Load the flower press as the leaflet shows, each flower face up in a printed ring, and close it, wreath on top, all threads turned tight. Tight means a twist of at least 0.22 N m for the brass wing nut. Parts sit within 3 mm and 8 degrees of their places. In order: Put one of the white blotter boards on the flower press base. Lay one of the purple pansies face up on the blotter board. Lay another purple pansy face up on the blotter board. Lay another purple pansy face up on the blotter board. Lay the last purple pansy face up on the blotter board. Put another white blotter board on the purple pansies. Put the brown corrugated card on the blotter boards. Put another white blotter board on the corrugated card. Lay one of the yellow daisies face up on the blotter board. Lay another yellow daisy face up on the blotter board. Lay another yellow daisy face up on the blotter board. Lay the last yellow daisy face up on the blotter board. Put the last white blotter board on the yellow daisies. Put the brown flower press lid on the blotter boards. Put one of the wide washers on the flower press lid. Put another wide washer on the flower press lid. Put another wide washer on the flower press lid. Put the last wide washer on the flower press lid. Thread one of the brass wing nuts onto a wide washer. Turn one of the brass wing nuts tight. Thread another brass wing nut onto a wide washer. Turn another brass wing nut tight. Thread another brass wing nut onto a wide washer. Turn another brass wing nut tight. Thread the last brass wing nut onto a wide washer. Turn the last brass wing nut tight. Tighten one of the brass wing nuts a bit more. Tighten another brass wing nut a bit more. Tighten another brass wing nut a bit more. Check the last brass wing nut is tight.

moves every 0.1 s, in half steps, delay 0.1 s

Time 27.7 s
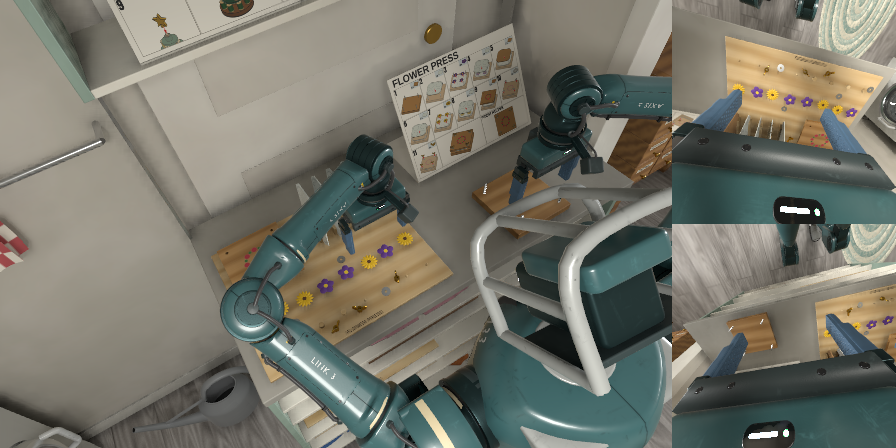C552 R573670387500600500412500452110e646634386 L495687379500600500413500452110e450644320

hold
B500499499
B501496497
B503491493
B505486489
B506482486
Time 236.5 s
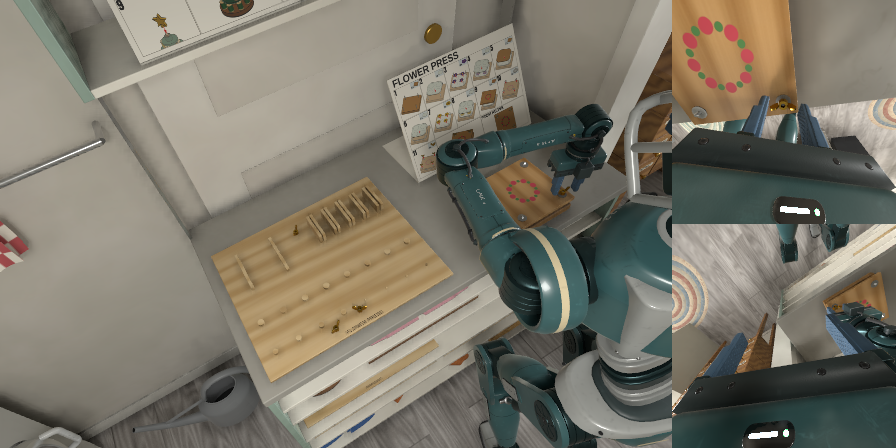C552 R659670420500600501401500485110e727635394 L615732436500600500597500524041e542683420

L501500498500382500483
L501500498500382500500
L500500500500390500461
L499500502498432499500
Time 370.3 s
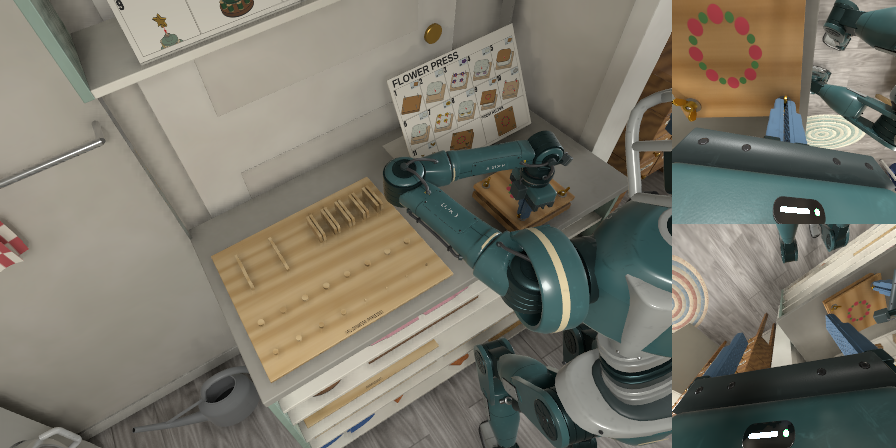C552 R659670420500600501401500485110e727634394 L586733420500600500522500402004e512677406

L500510500500540500504e500504500
L500510500500542500500e502510501
L500500500500490500500
hold
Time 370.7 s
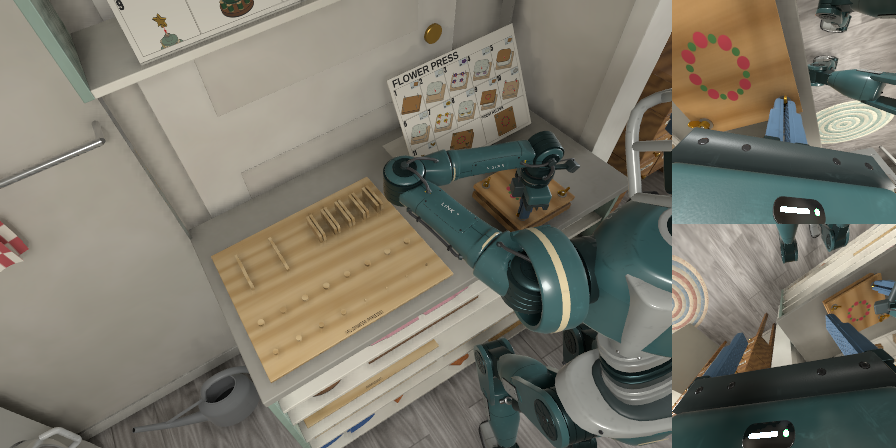C552 R659670420500600501401500485110e727634394 L586733420500600500495500400004e512677406

L500500500500494500504
hold
L500500500500500500500
hold
L500504500500510500500
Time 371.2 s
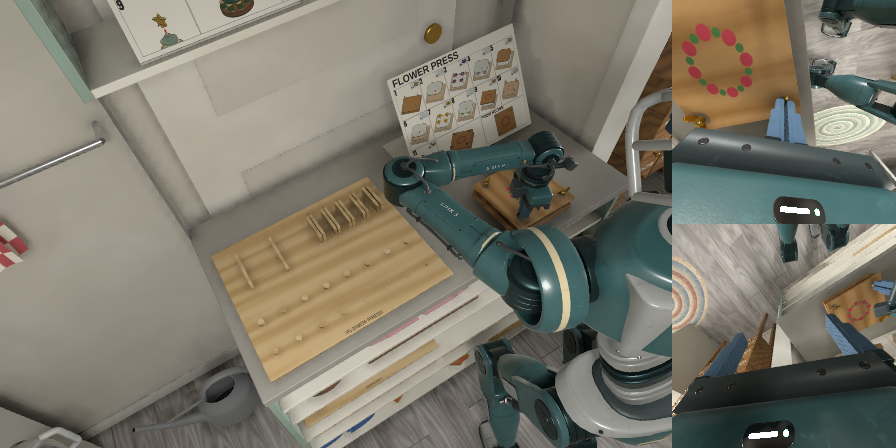C552 R659670420500600501401500485110e727634394 L586733420500600500506500400003e512677406

L500508500500526500500
L500508500500526500500
hold
L500508500500506500504
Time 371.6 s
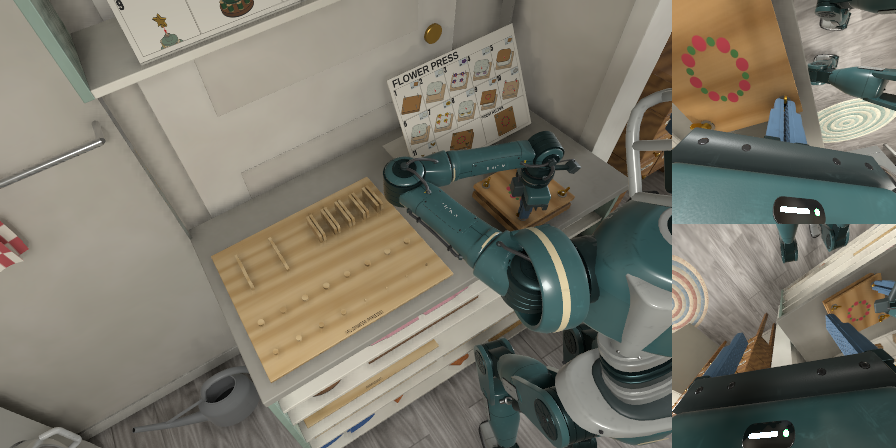C552 R659670420500600501401500485110e727634394 L586733420500600500494500400004e512678406

hold
hold
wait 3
L500508500500536500500
L500508500500568500500e500502500
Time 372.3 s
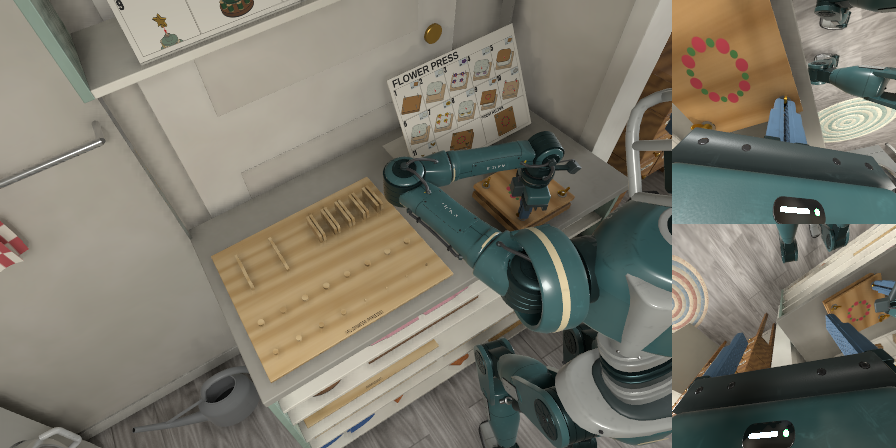C552 R659670420500600501401500485110e727634394 L586733420500600501491501400004e512678406

L500508500500582500504e500500500
L499508502500578500500
L499508502500562500500
L500500500500488500504
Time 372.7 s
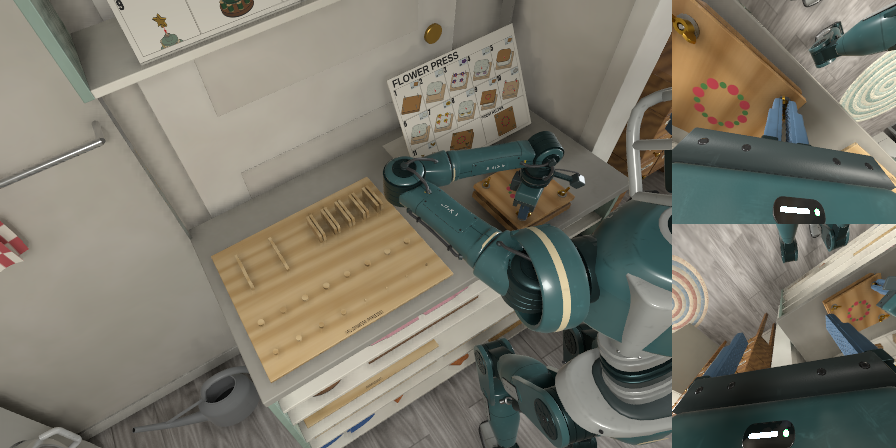C552 R659670420500600501401500485110e727634394 L586733420500600500442501418008e512678406

L499500502500470500504
L500500500500490500504
L500500500500504500504
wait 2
L500504500500518500500
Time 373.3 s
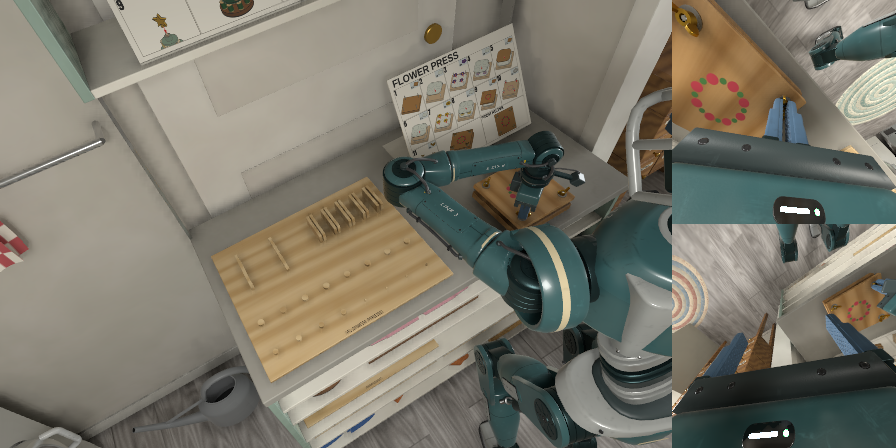C552 R659670420500600500401500485110e727634394 L586733420500600500451500413006e512678406

L500508500500532500500
L500508500500526500500
L499508502500512500504
L499500502500500500500
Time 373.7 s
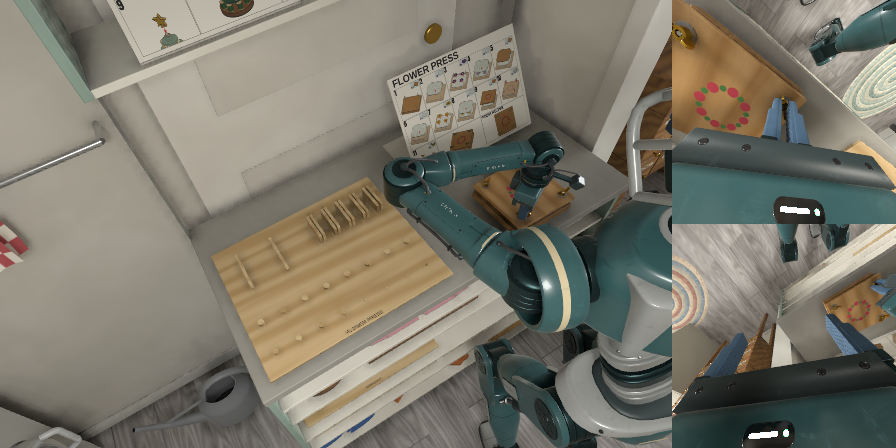C552 R659670420500600501401500485110e727634394 L586733420500600500441500419008e512678406

hold
hold
hold
hold
hold
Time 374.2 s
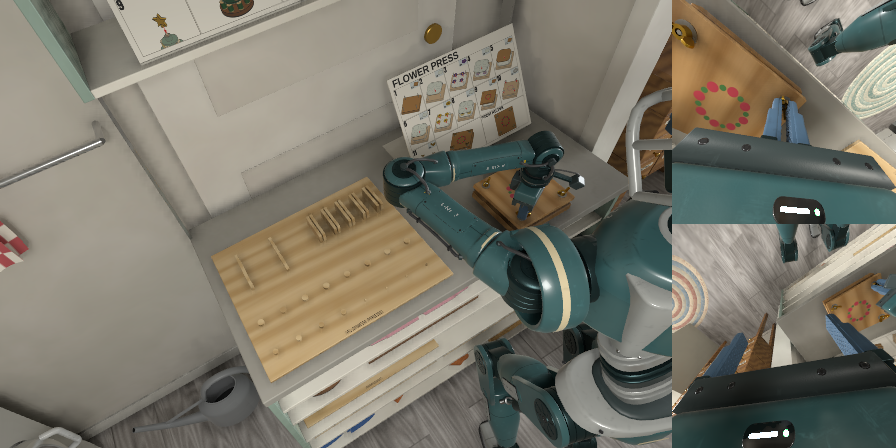C552 R659670420500600501401500485110e727634394 L586733420500600500442500418008e512678406

L500504500500518500500
L500508500500532500500
L500508500500526500504
L500508500500514500504
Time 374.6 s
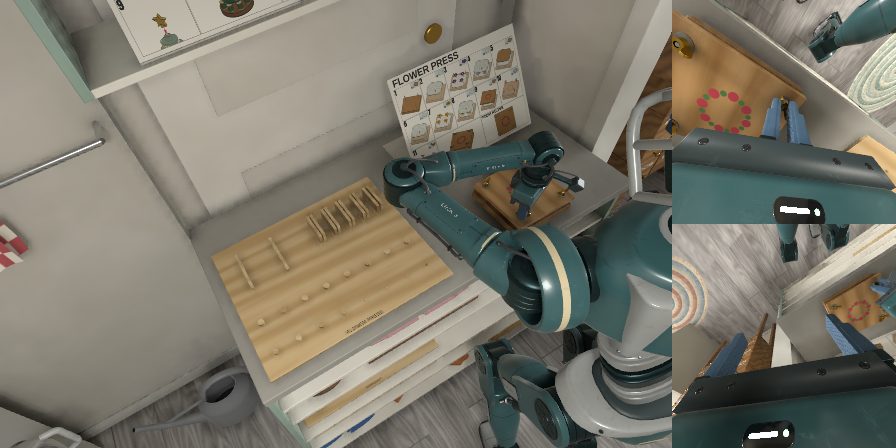C552 R659670420500600501401500485110e727634394 L586733420500600500433500425011e512678406

L499500502500496500500
L499500502500494500504
hold
hold
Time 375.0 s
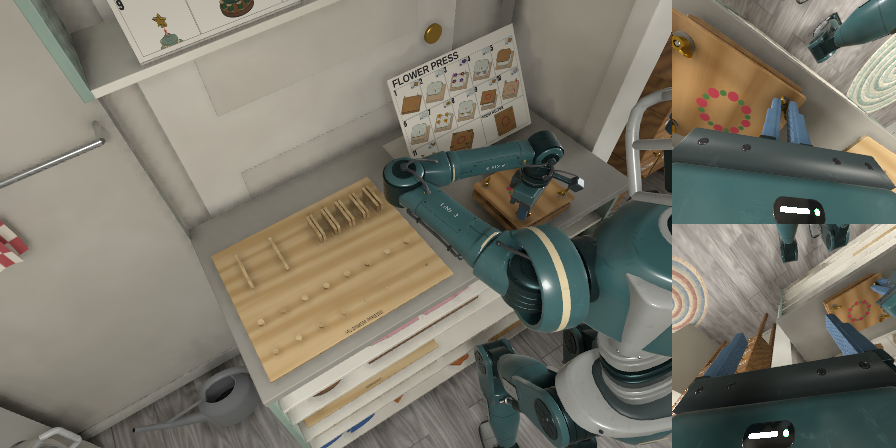C552 R659670420500600501401500485110e727634394 L586733420500600500435500424010e512678406

hold
L500504500500520500500
L500508500500532500500
L500508500500524500500
L499500502500498500504
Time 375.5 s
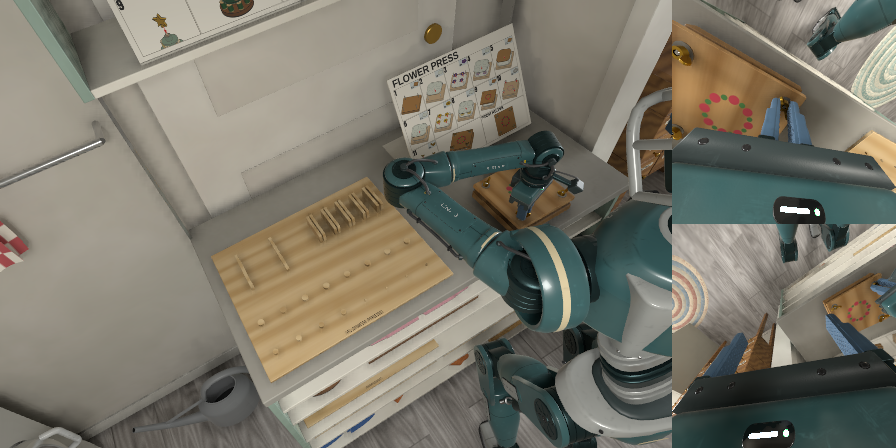C552 R659670420500600501401500485110e727634394 L586733420500600500428500431012e512679406

hold
hold
hold
hold
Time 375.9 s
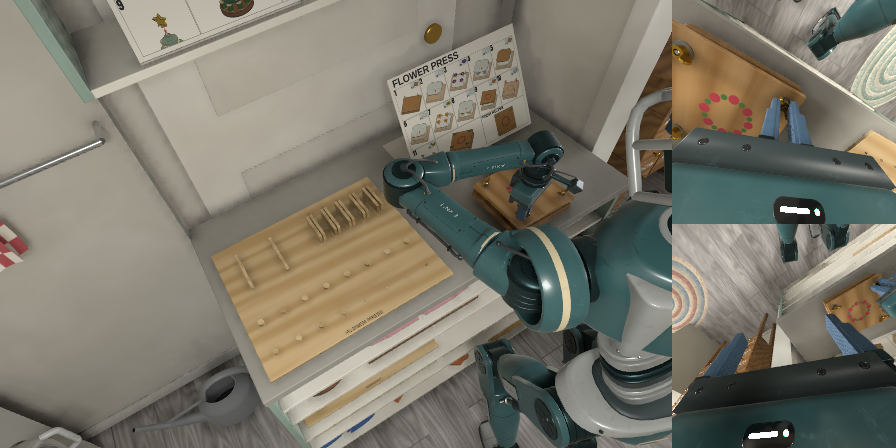C552 R659670420500600501401500485110e727634394 L586733420500600500430500429012e512679406

L500504500500518500500
L500508500500532500500
L500508500500526500500
L499500502500498500504
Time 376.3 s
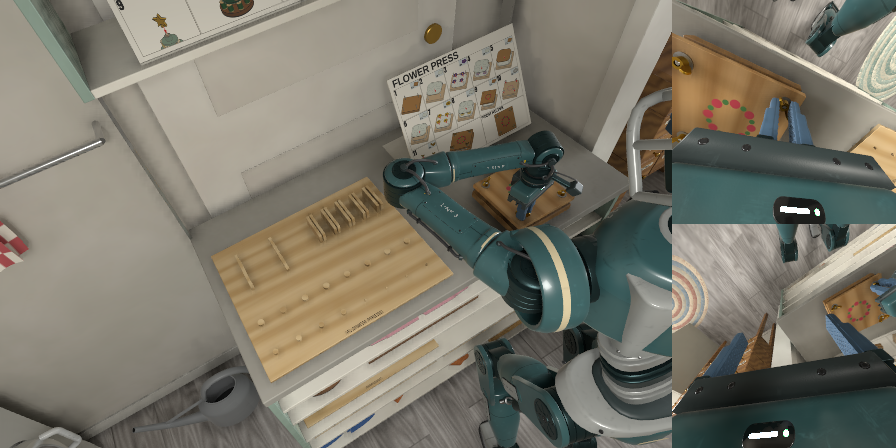C552 R659670420500600501401500485110e727634394 L586733420500600500423500437014e512679406

hold
hold
hold
hold
L500500500500504500510
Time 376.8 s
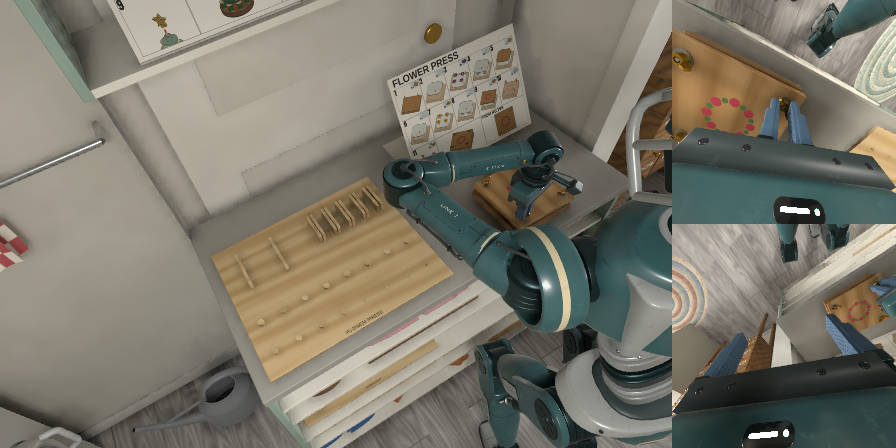C552 R659670420500600501401500485110e727634394 L586733420500600500425500433013e512679406

L500500500500504500508
hold
L501482498
L502460501500498500505
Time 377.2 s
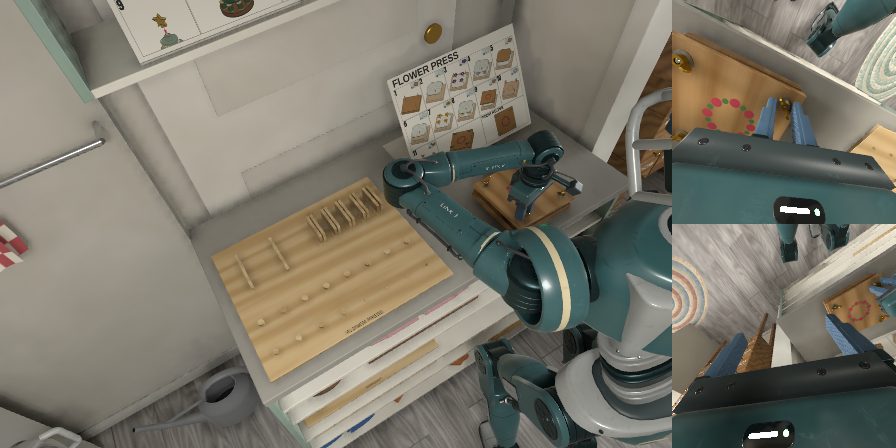C552 R659670420500600501401500485110e727634394 L586733420500600500424500435021e512679406

L504466512500464500500
L508486527500422500500
L512498535500402500500
L512500535500396500500
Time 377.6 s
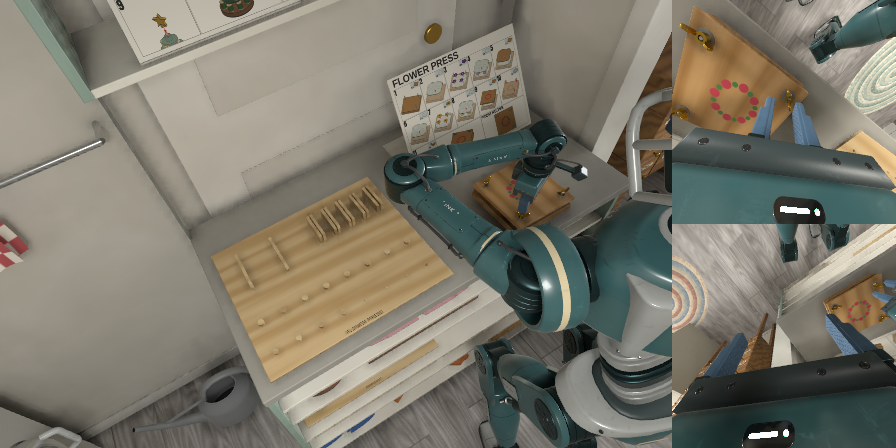C552 R659670420500600501401500485110e727634394 L587727423500600500446500416026e513676407

L510502534500394500500e513492509
L510502534500396500500e517486510
L510500534500396500500
L510498531500394500500
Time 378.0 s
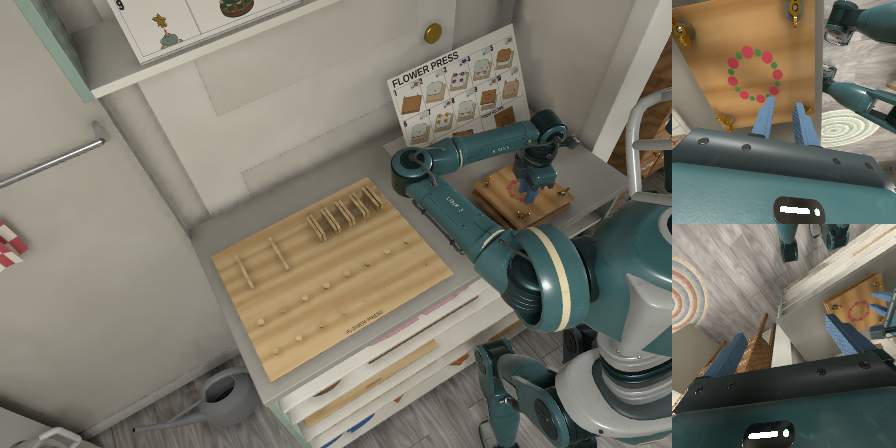C552 R659670420500600501401500485110e727634394 L589727430500600500521500402026e517674409

L508500530500396500500
L508500530500396500500
L512500535500396500500
L513500541500396500500
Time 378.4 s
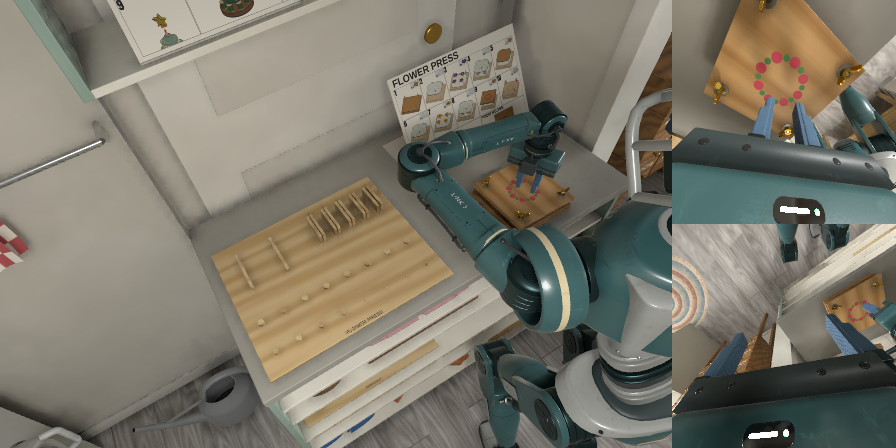C552 R659670420500600501401500485110e727634394 L591727437500600500585500447026e521673411

L513502544500396500500
L514500546500396500500
L514500546500396500500
L513500544500396500500
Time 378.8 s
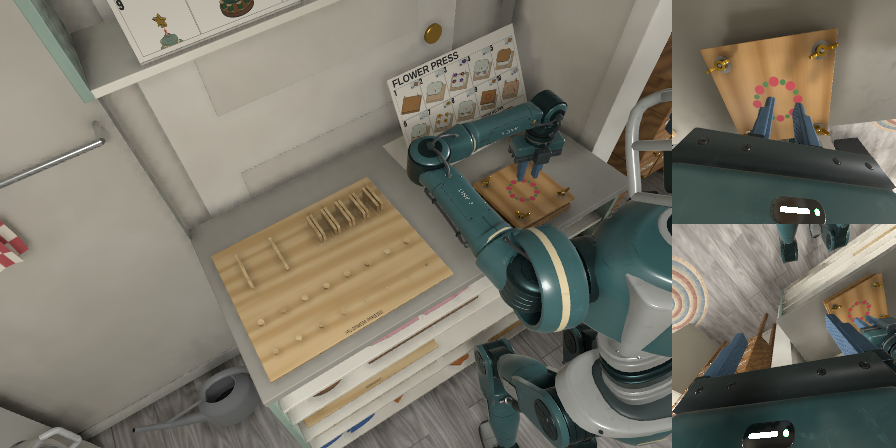C552 R659670420500600501401500485110e727634394 L594727447500600500597500523026e526672414

L513500541500394500500
L512500538500396500500
L511500537500396500500
L510500534500398500500
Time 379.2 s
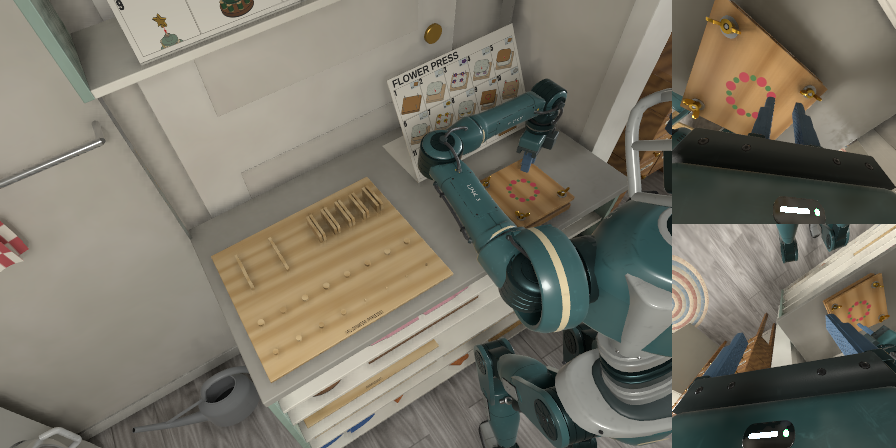C552 R659670420500600501401500485110e727634394 L597727456500600500552500586026e532672417

L510504534500402500500
L510508534500410500500
L507506522500442500500
L503502510500476500500
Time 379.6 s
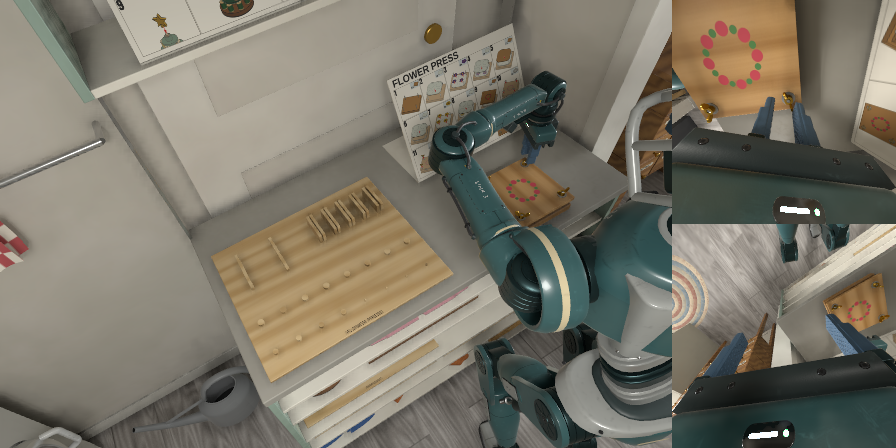C552 R659670420500600501401500485110e727634394 L599728463500600500481500598026e538671419

hold
hold
hold
hold
hold
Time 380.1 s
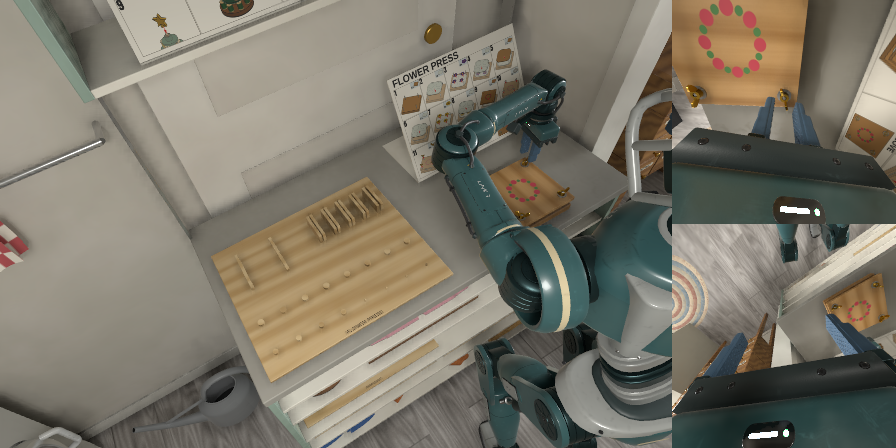C552 R659670420500600501401500485110e727634394 L599728465500600500471500596026e539671419

L498506499500498500503
L498512499500496500500
L498516499
L500516500
L500514500
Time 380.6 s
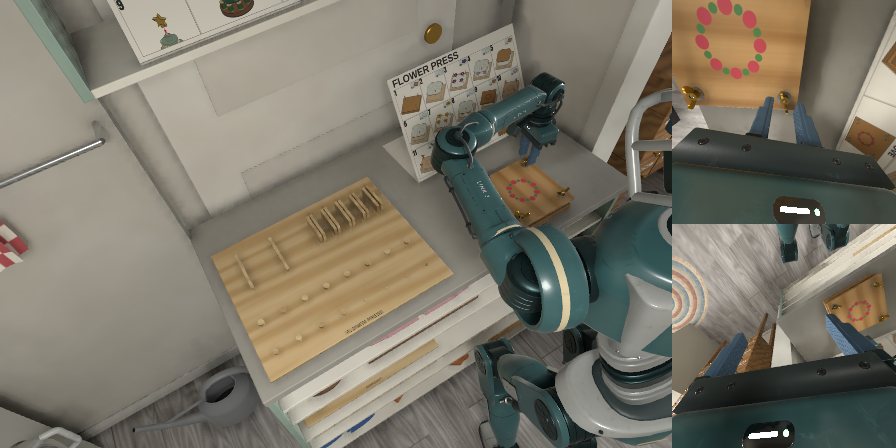C552 R659670420500600501401500485110e727634394 L599730464500600500469500595029e539672419

L500508500
L500504500
hold
L500502500500500500493
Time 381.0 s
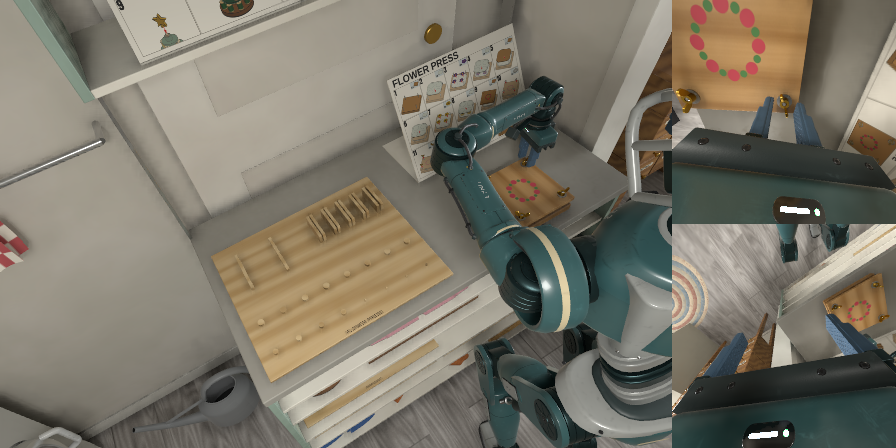C552 R659670420500600501401500485110e727634394 L599732464500600500469500595029e539673419

L500500500
L500500500500500500493
L500500500500500500493
L500500500500500500493
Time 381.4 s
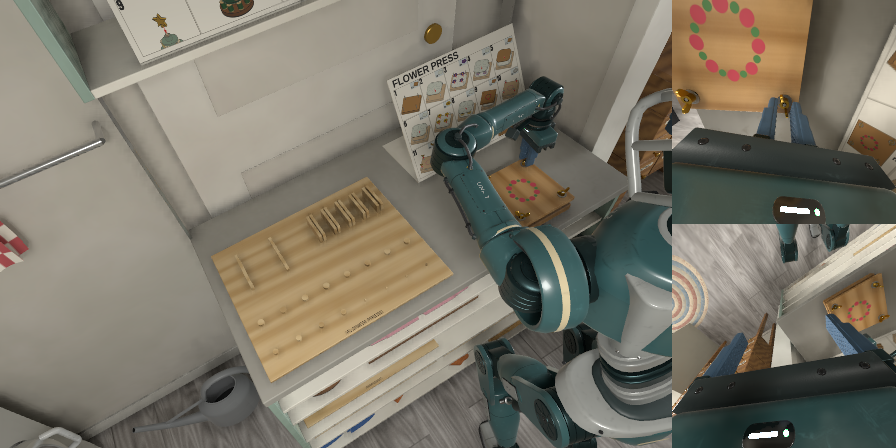C552 R659670420500600501401500485110e727634394 L599732464500600500469500595018e539674419

L500500500500500500494
L501500498500500500495
hold
L500500500500502500497
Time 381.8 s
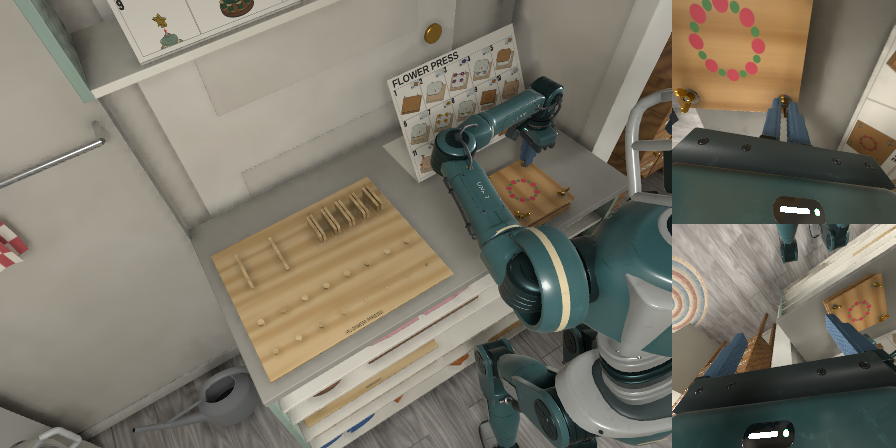C552 R659670420500600501401500485110e727634394 L599732464500600500468500595010e539674419

hold
L500500500500502500497
hold
L500502500
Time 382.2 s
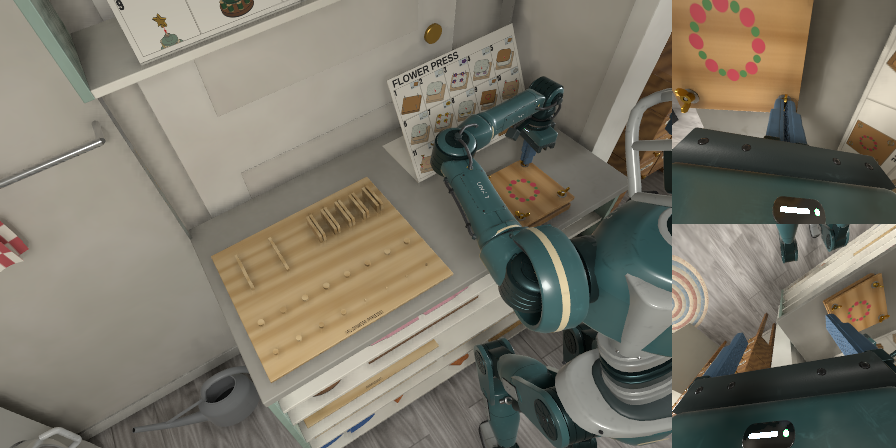C552 R659670420500600501401500485110e727634394 L599732464500600500468500595004e539674419

L500508500
L500510500500502500497
hold
hold
L500510500500540500504
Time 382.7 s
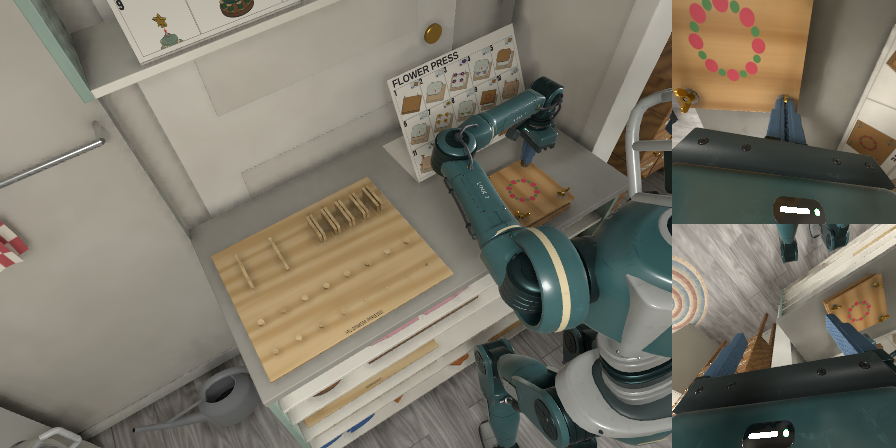C552 R659670420500600501401500485110e727634394 L599732464500600500468500595002e539674419

L500510500500576500500
L500510500500590500500
L500510500500594500500e502500501
L500510500500594500500
